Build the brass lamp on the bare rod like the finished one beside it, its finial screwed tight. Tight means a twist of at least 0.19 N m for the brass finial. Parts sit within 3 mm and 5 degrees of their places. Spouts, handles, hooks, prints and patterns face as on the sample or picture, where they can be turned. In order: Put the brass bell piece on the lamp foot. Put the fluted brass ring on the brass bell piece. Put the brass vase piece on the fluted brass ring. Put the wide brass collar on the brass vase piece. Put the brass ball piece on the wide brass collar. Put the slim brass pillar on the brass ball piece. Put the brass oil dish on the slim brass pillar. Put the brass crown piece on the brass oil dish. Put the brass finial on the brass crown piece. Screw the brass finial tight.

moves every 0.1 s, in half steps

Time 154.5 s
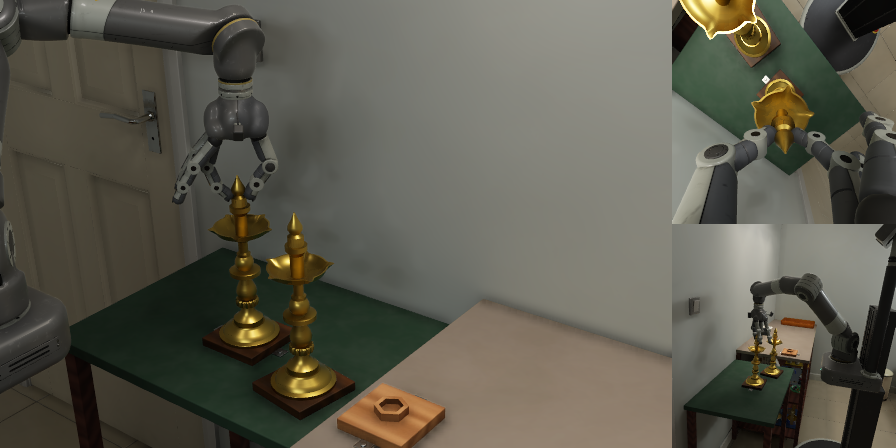C524 R452667673495600500400495503017t500478675i530604672m500519678r470604671e359584655

R500500497500602500500t500515494i500497502m500477490r500497502e491510509
R500502497500602500500t500516494i500496502m500476490r500497502
R500502497500602500500m500475489r500497502
R498500499500600500500t500517493i500497501m500474488r500496502
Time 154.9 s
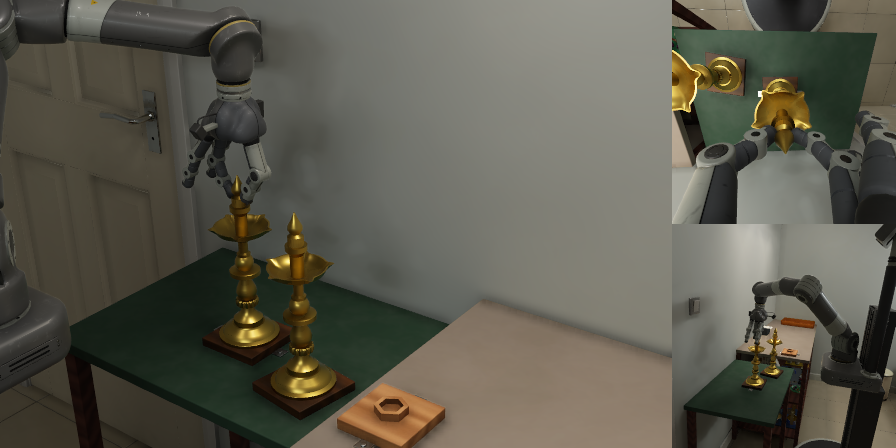C524 R452667673497600503432495573017t500479675i530600674m500519678r470601674e357586656

R498500499500598500500t500517493i500497501m500472488r500496502
R498502499500598500500t500518493i500496502r500496502e483514510
R498502499500598500500
R497500500500598500500
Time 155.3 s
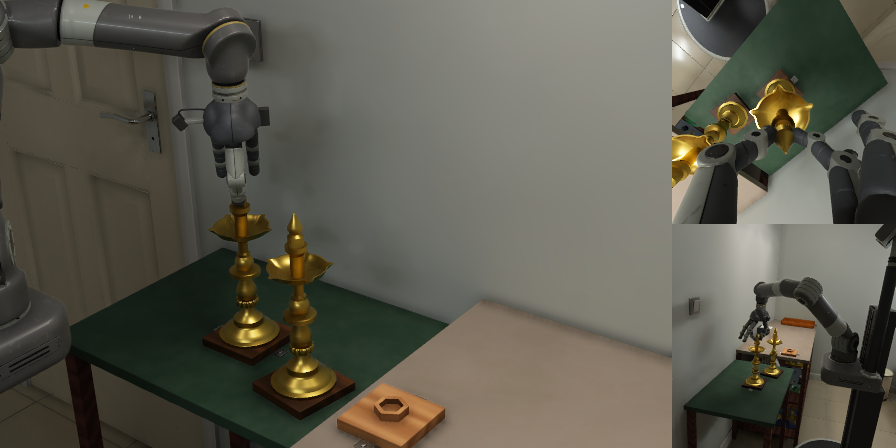C524 R452667673500600505501495600016t500479675i530596675m500519678r470597676e354588658

R497500500500598500500
R497502500500594500500
R497502500500586500500
R499500502500554500500e493512510
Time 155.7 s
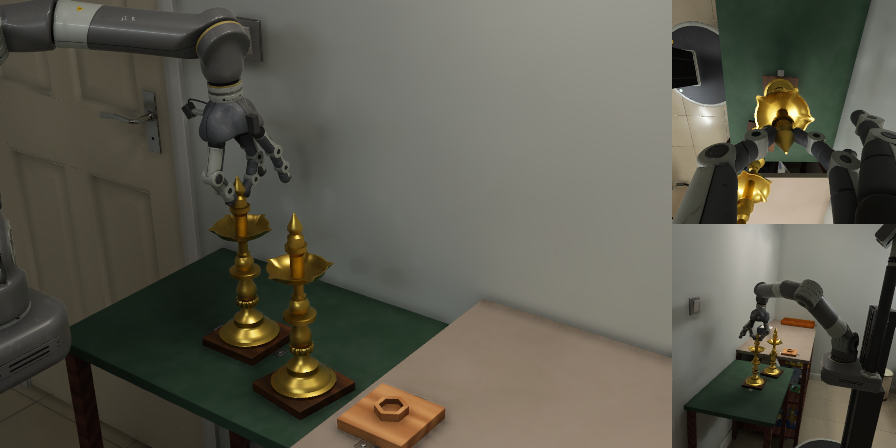C524 R452667673504600504567495574016t500479675i530596676m500519678r470596676e351590659

hold
hold
hold
R500500500500498500500t500509497m500485495r500499500
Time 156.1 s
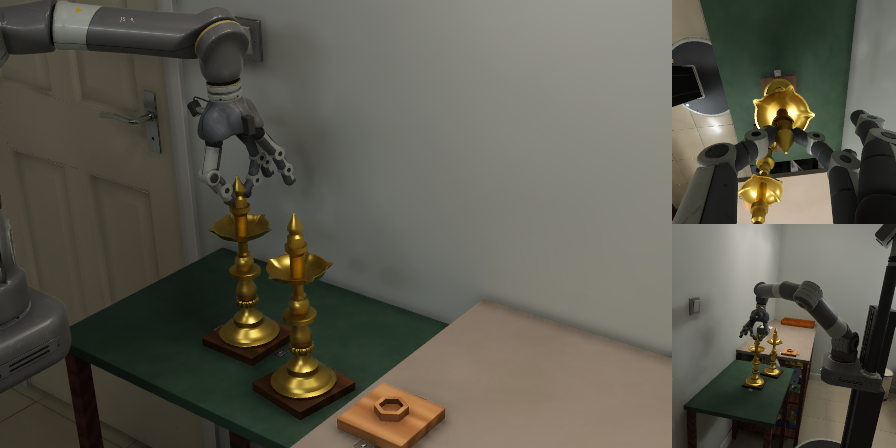C524 R452667673504600503573495569016t500479675i530595676m500519678r470596676e351591660

R500502500500494500500t500499500m500499500r500499500
R500502500500484500500t500498500m500501500r500501500
R498502499499472502500t500498500m500503500r500501500
R498502499499444502500t500497500m500504500
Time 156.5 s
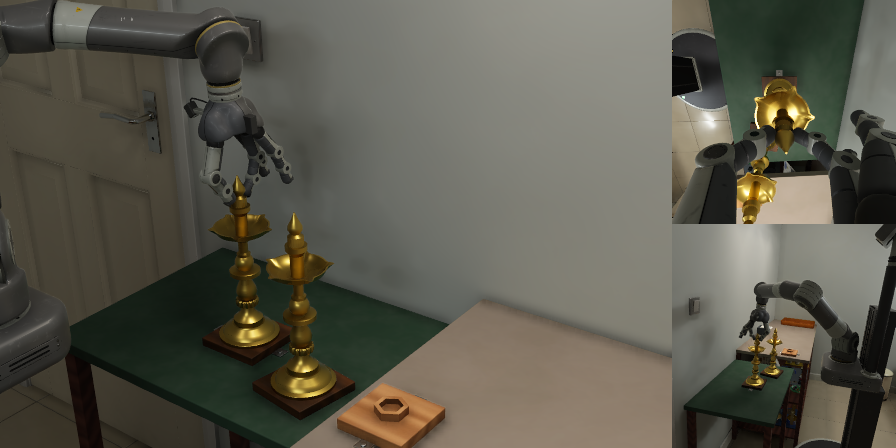C524 R451667673504600504564495577021t500477675i530595676m500521678r470596676e351590660

R500502500500416500500t500496500
R501500498500406500500m500502500
R501498498500404500500i500505497m500502500r500505497e514492495
R503498500500402500500i500516491r500516491
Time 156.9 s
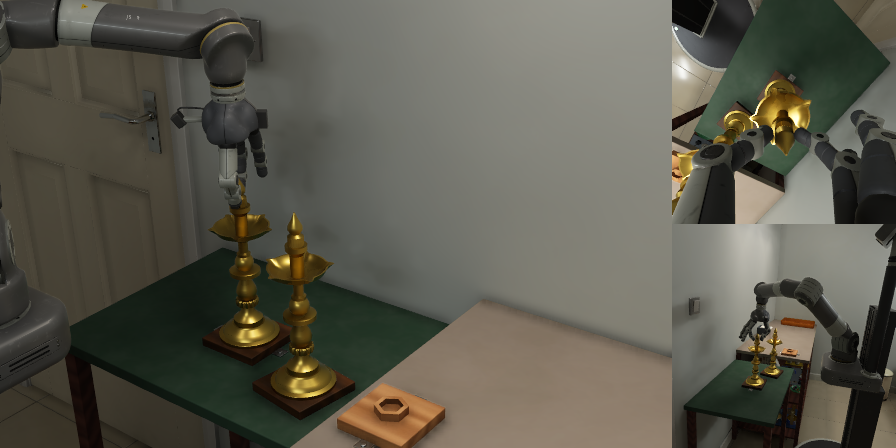C524 R451667672500600505501495600028t500473676i530596675m500524678r470597675e354588658

R503500500498400499500t500499500i500517490r500520488
R501500498500400500500i500516490r500516489
R501500498500400500500i500513491r500513490
R503500500500400500500i500510492r500509493
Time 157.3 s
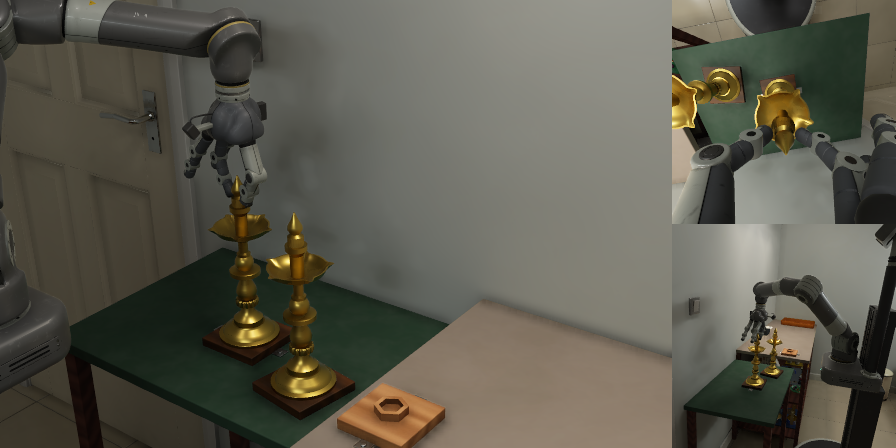C524 R452667672497600504431495572029t500473676i530616664m500525678r470618663e357585656

R502500501500400500500i500508494r500507495e510498497
R502500501500400500500
R500500503500398500500
R500500500500400500500r500501499
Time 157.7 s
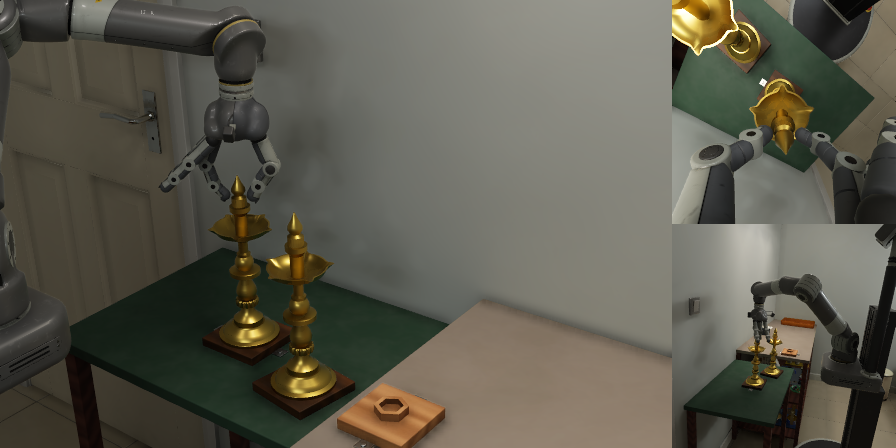C524 R452667673495600500400495502029t500473676i530624657m500525678r470623659e360584655

R500500500500400500500r500502498
R499500502501400498500i500501499e497496498
R499500502501400498500
R499500502498402499500r500503497
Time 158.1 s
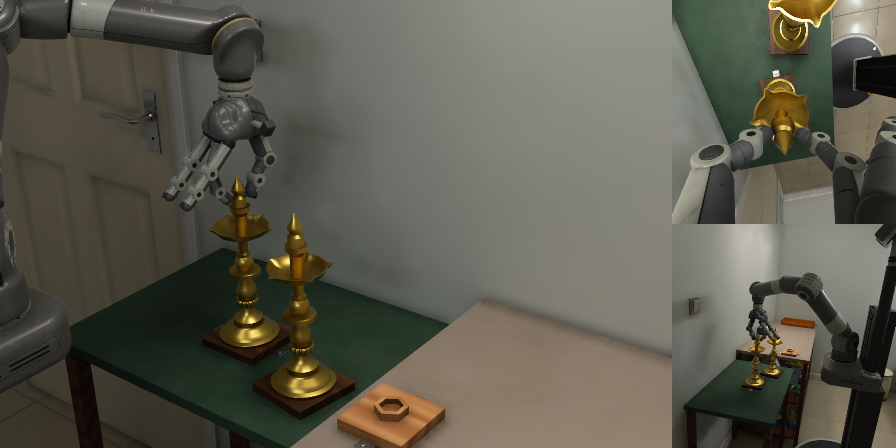C524 R452667673496600497428495431029t500473676i530624658m500525678r470623659e359583653

R499500502498404499500
R502498501500404500500
R500498500500404500500
R500500500500404500500i500502498
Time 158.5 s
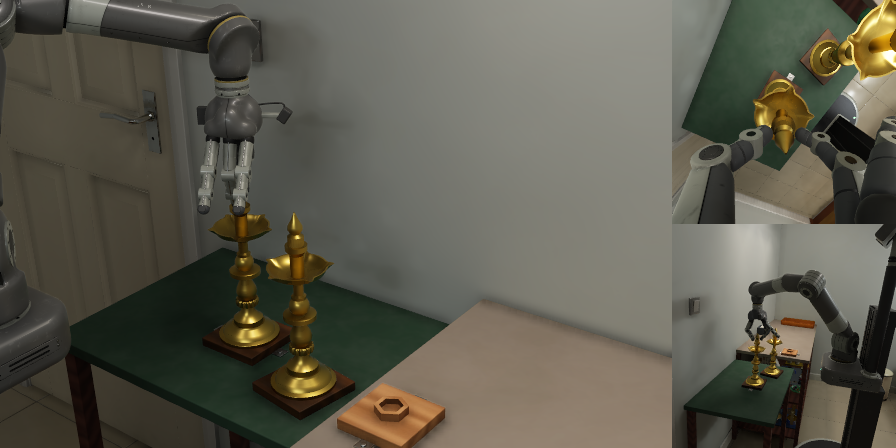C524 R452667673500600495494495400029t500473676i530623658m500525678r470623659e359580650

R497500500500404500500
R497500500500404500500e494482481
R498500499500406500500
R498500499500406500500
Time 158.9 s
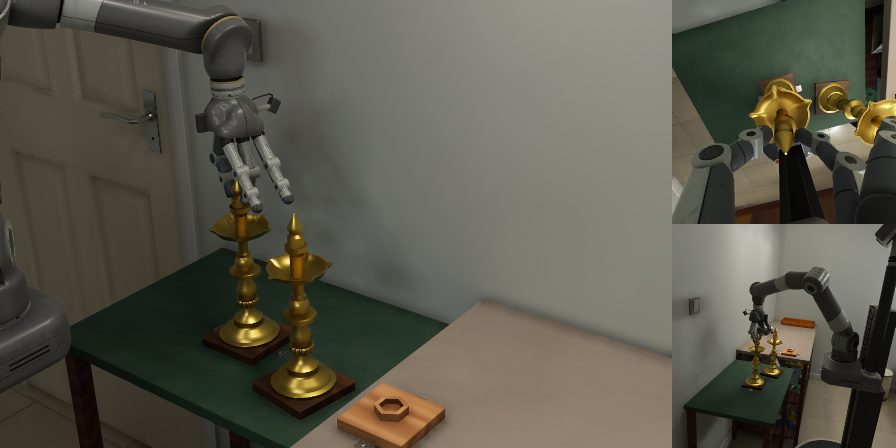C524 R452667673503600496563495422029t500473676i530623659m500525678r470623659e359575646

R498500499500404500500
R498498499500404500500
R498498499500402500500
R500500500501414498500t500504500i500502498m500494500r500502498e510480470
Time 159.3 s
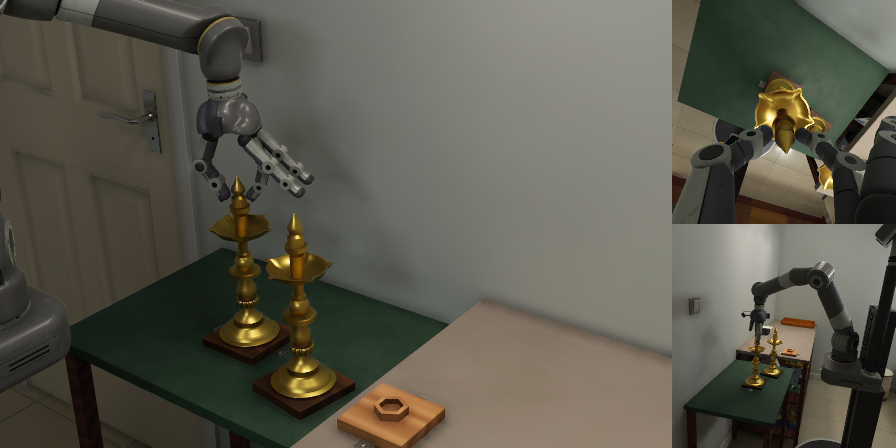C524 R451667673505600499599495486029t500473676i530623659m500525678r470623659e361569638

R501500498501446498500
R498500499500476500500t500504500m500494500
Rt500504500m500500499
R500500500500504500500t500504500m500500499
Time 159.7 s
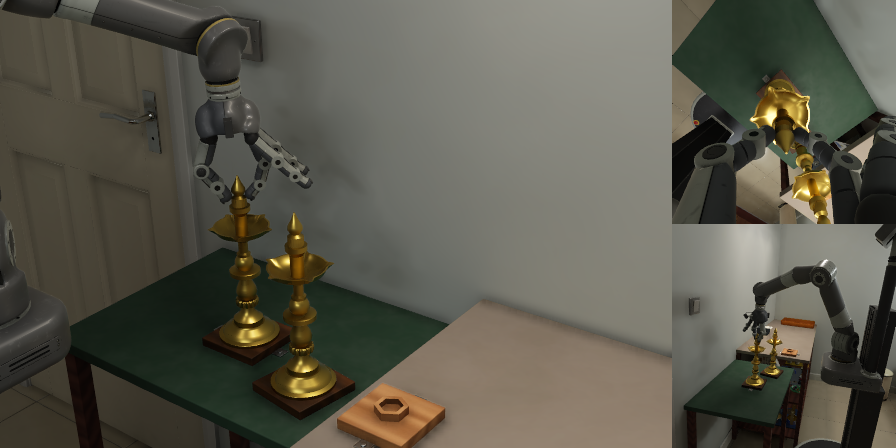C524 R452667673505600501599495512022t500476676i530622659m500522679r470622660e362567635

R500500500500512500500t500502499m500492497
R500500500500530500500t500503499i500501499m500489497r500501499
R502500501500562500500i500499500
R500500503500588500500r500500499
